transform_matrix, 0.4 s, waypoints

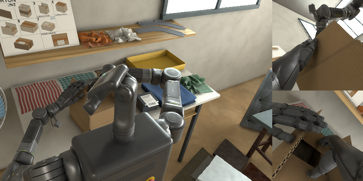R 534 -141 1000, 0 0 -100, 99 12 0, 96, tips 16 -8 122, 21 106 124, 4 106 125, -12 107 122, -28 104 102. L 533 -53 991, 22 -85 -48, -12 46 -88, 31, tips 55 -104 74, 27 -146 93, 5 -153 102, -17 -145 96, -40 -123 85. Base. Camera -401 267 1805, 65 -47 -60, -52 -85 10
right matrix: -0.123 0.992 -0.002 0.534 0.992 0.123 -0.002 -0.141 -0.002 -0.002 -1.000 1.000; gripper: 0.096; thumb: 0.016 -0.008 0.122; index: 0.021 0.106 0.124; middle: 0.004 0.106 0.125; ring: -0.012 0.107 0.122; little: -0.028 0.104 0.102
left matrix: -0.968 -0.120 0.222 0.533 -0.252 0.460 -0.851 -0.053 0.000 -0.880 -0.476 0.991; gripper: 0.031; thumb: 0.055 -0.104 0.074; index: 0.027 -0.146 0.093; middle: 0.005 -0.153 0.102; ring: -0.017 -0.145 0.096; little: -0.040 -0.123 0.085
base: 0.000 0.000 0.000

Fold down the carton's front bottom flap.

right matrix: -0.138 0.990 -0.001 0.534 0.990 0.138 -0.004 -0.145 -0.003 -0.002 -1.000 0.998; ring: -0.012 0.107 0.121
left matrix: -0.968 -0.128 0.217 0.534 -0.252 0.497 -0.830 -0.063 -0.001 -0.858 -0.514 0.979; gripper: 0.028; thumb: 0.056 -0.104 0.074; index: 0.027 -0.139 0.101; ring: -0.018 -0.144 0.098
